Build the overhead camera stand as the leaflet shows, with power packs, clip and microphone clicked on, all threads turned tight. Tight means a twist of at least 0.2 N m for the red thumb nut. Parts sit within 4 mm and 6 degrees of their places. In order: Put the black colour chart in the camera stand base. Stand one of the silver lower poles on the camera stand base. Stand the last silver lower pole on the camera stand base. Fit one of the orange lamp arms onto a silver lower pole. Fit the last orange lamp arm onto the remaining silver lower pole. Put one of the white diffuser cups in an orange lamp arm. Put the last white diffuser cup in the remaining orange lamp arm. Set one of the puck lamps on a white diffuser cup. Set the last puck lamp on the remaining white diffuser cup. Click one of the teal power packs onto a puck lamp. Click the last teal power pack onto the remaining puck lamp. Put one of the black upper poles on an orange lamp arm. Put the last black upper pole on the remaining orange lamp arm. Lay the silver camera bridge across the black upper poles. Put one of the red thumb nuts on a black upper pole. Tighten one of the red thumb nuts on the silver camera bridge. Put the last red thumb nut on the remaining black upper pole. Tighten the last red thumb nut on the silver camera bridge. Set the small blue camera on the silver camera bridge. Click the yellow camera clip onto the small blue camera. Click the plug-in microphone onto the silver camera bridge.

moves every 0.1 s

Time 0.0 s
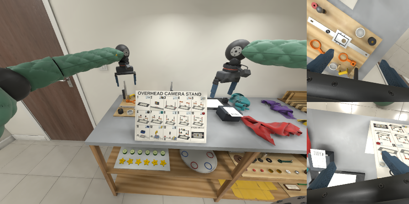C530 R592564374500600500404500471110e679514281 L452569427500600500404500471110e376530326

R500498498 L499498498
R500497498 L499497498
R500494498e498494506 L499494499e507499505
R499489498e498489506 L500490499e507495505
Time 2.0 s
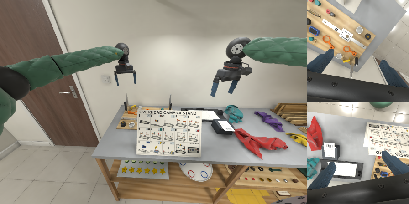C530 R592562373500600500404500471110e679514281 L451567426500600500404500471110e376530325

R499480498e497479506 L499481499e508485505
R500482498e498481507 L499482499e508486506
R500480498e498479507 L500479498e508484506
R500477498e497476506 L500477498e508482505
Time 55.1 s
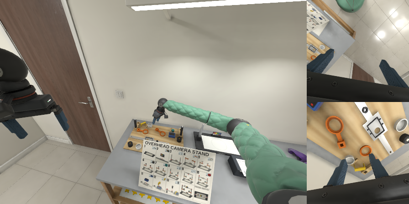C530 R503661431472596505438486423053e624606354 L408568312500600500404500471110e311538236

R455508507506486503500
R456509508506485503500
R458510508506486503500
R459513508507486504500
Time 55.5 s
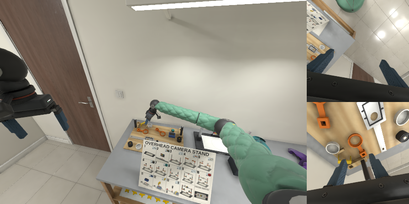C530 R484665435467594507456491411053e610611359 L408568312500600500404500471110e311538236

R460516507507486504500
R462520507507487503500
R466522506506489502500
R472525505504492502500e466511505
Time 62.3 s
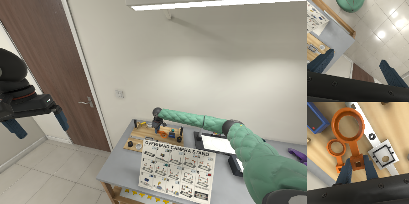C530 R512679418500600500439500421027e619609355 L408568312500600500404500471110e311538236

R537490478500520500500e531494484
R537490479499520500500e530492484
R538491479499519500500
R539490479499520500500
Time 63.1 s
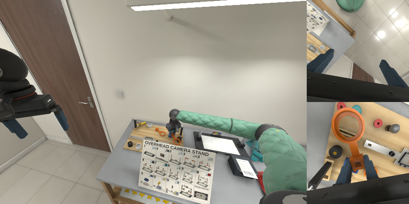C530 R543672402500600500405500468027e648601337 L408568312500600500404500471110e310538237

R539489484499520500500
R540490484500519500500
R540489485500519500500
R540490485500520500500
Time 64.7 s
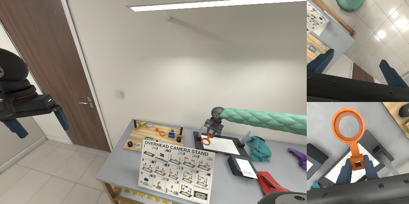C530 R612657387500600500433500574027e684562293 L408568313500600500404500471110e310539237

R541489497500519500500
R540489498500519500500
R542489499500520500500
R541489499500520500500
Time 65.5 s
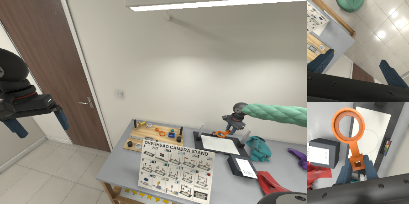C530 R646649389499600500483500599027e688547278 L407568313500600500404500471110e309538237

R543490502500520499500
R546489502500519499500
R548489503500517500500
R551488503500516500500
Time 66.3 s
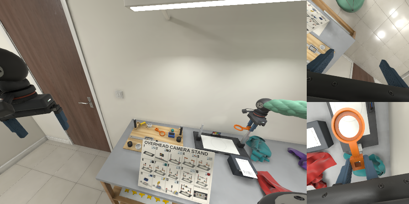C530 R684644391500600500522500598027e688541273 L407568313500600500404500471110e309539237

R515502500
R506504500
R501503499
hold
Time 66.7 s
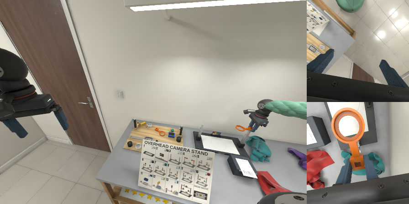C530 R687646392500600500522500598027e688542274 L407568313500600500404500471110e309539237

hold
hold
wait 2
R497497498
hold
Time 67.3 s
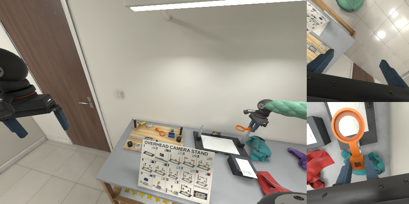C530 R687645392500600500522500598027e688542274 L407568313500600500404500471110e309539237

hold
R499498499
hold
hold
R499499499500501501500
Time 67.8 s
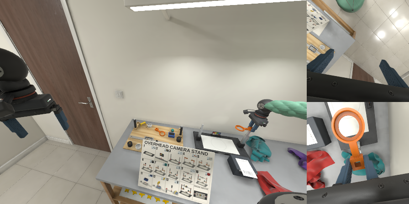C530 R687645392500600500522500598027e688542274 L407568313500600500404500471110e309539237

R499500499
R499501499
R499501499500501500500
R499500499
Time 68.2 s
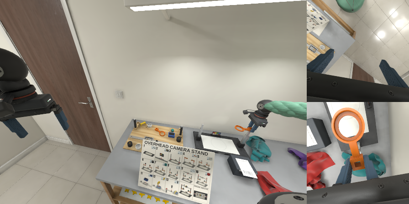C530 R686647392499600500523500597027e688542274 L407568313500600500404500471110e309539237

R499500498
R499500498
R499500498
R499500499
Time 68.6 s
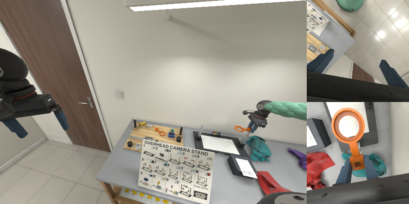C530 R686648392499600500523500597027e688543275 L407568313500600500404500471110e309539237

R499501499
R499502499
R500503498
R500503498
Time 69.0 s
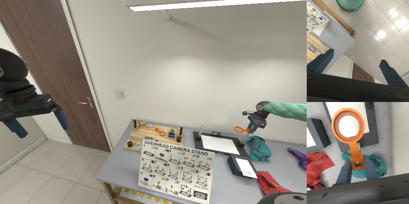C530 R686650392499600500523500597027e688543275 L407568313500600500404500471110e309539237

R499503498
R499503499
R499504499
R499504499
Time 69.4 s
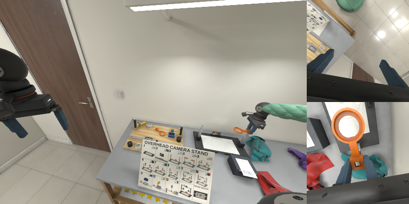C530 R686652392499600500523500597027e688544276 L407568313500600500404500471110e309539237

R499504498
R500503498
R500503499
R499503499
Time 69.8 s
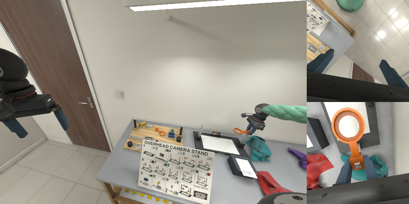C530 R686654392499600500523500597027e688545277 L407568313500600500404500471110e309539237

R499504499
R499504499
R499504499
R499503498
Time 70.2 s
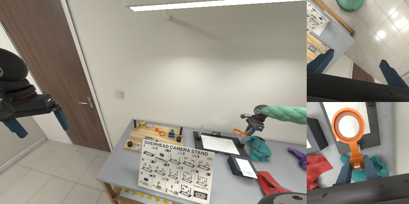C530 R686657392499600500523500597027e688545277 L407568313500600500404500471110e309539237

R500503498
R500503498
R499503499
R499502499
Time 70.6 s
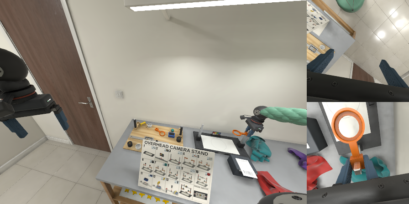C530 R686659392499600500523500597027e688546278 L407568313500600500404500471110e309539237

R499501498
R500500498
hold
hold
hold
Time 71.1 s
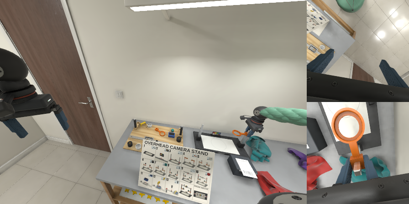C530 R687659392499600500523500597027e688546279 L407568313500600500404500471110e309539237

R499500499500500500515
hold
hold
hold
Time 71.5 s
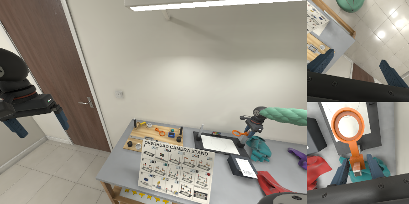C530 R686660392499600500523500597042e687547279 L407568313500600500404500471110e309539237

R499495498
R499489498
R499482498e501503498
R497475500
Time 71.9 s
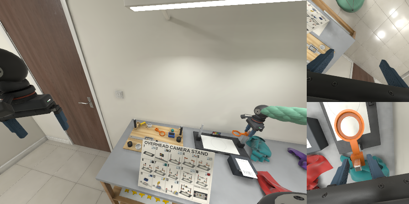C530 R686656392499600500523500597042e688546277 L407568313500600500404500471110e309539237

R492472503500499500510
R484476506500498500500
R475482511500495500500
R465489516500492500500
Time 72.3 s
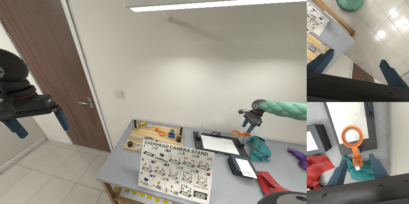C530 R679647396499600500518500598052e688546277 L407568313500600500404500471110e309539237

R458495519500488500500
R457499520500485500500
R458503519500482500500
R459505518500481500500
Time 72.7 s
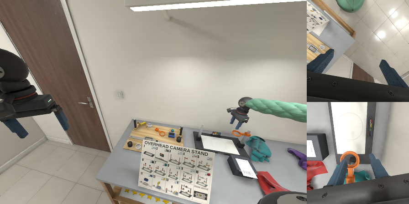C530 R661648404499600500495500600052e686553284 L407568313500600500404500471110e309539237

R460506517500480500500
R462506517501481500500
R461508517500481500500
R462508517500481500500
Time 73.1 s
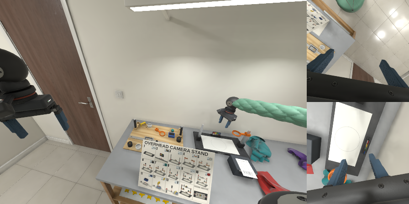C530 R645652412499600499467500595052e683562294 L407568313500600500404500471110e309539237

R461508517500480500500
R461508516501480501500
R461508515501481500500
R460508514500480500500
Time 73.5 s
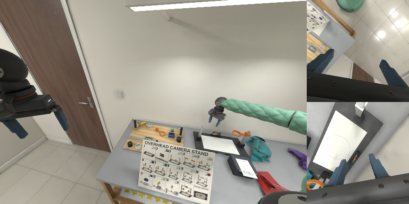C530 R629656419499600499442500581052e679571304 L407568313500600500404500471110e309539237

R460507513500480500500
R460507513500481500500
R460508513501481500500e480521529
R459508512501481500500
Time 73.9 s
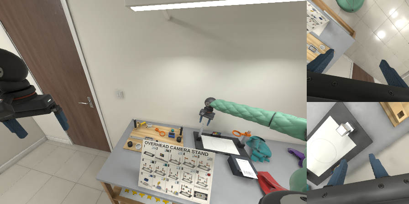C530 R614659425499600499423500564052e672580314 L407568312500600500404500471110e310539237

R459508511501480500500
R459508510500480500500
R459508510500481500500
R459508509500481500500
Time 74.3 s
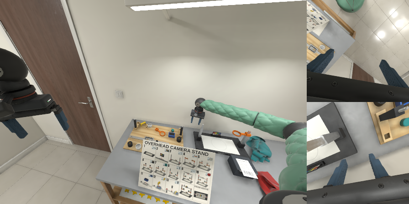C530 R595664430499600499407499537052e664587324 L408568312500600500404500471110e310538236

R459508508501481500500
R458508508501480500500
R459508507500481500500e472515526
R459508506500481500500
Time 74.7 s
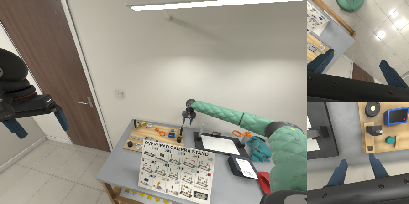C530 R578668434499600499400499509052e655594332 L408568312500600500404500471110e310538236

R458507506501481500500
R457508505501480500500
R457507505501480500500
R458508504500481500500
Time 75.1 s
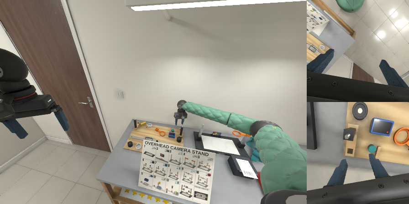C530 R561672437499600500402499480052e645599341 L408568312500600500404500471110e310538236

R458508503500481500500
R458508502501481500500e467512522
R458508502501481500500e466510522
R458508502500480500500e464510522
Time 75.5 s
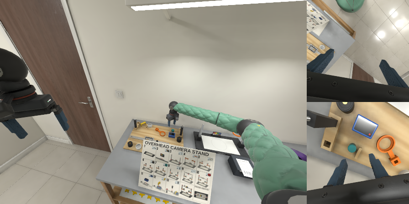C530 R543677438500600500411500454052e634603348 L408568312500600500404500471110e310538236

R457509502500480500500e462511521
R453510503501481500500e458512522
R451511503501483500500
R453512503501487500500
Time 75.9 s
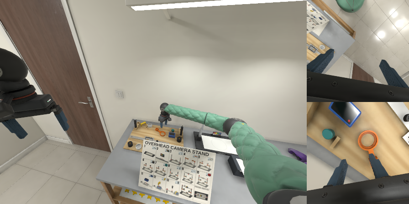C530 R524682440500600500427500432052e620607356 L408568312500600500404500471110e311538236

R459512502500491500500
R468511502500495500500
R476510501
R486508500501499500500
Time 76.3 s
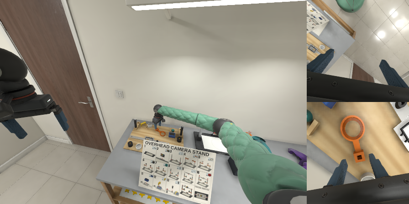C530 R511687440500600500431500427052e609611360 L408568312500600500404500471110e311538236

R494505499
R499502500
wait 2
R501498499
hold
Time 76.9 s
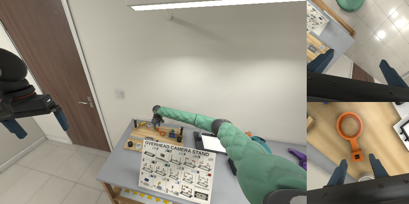C530 R510688441501600500432500427052e607612360 L408568312500600500404500471110e311538236

hold
R503499499
hold
hold
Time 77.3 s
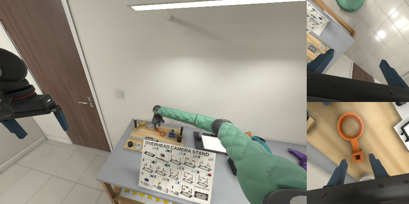C530 R510688441500600500432500427052e607612360 L408568312500600500404500471110e311538236

hold
R501503500
R501509500500500501500
R501514499
R501515499
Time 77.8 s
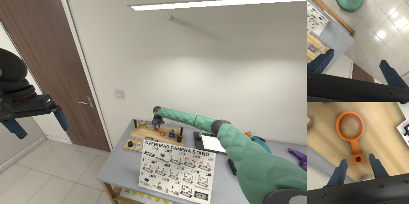C530 R511692441500600500432500427052e606614359 L408568312500600500404500471110e311538236

R500512500e488504503
R500508500
R501503499
hold
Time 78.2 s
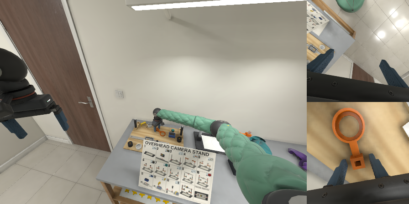C530 R510696441500600500432500427052e605614359 L408568312500600500404500471110e311538236

R501499499
R501499499500500500460
R501499499500500500460
R501499499500500500460
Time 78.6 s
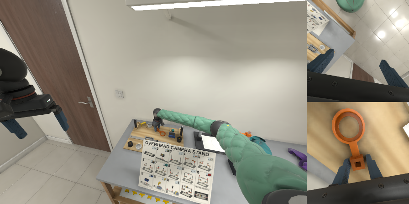C530 R511696441500600500432500427028e605615360 L408568312500600500404500471110e311538236

R501499500500500500472
hold
hold
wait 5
R501493499
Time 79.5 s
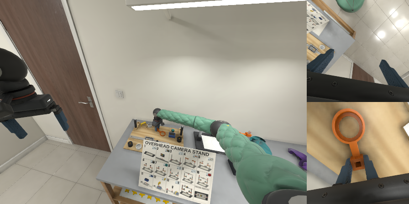C530 R511696441500600500432500427027e605615360 L408568312500600500404500471110e311538236

R501485499
R502471499500499500500
R503460498500498500500
R506455497500497500500
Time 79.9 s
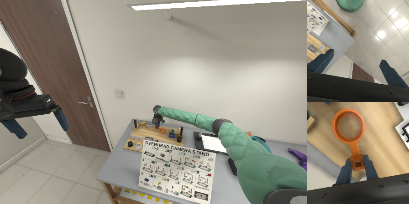C530 R511686441500600500433500426027e608611360 L408568312500600500404500471110e311538236

R509456496500496500500
R511458496499496500500e507482504
R514460495499495500500
R517462494500494500500
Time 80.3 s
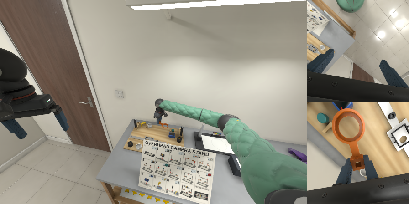C530 R515668439500600500438500422027e615603360 L408568312500600500404500471110e311538236

R520466492500495500500
R524467492499495500500
R528468491499495500500
R531472489500494500500
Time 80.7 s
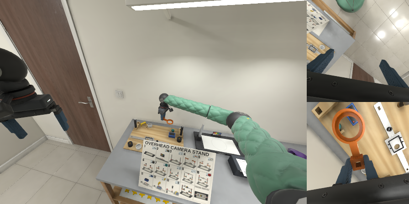C530 R525655436500600500444500417027e625597357 L408568312500600500404500471110e311538236

R534476488500494500500
R539478487500494500500e527487486
R542481486500494500500e528487484
R545484484499494500500e530487481
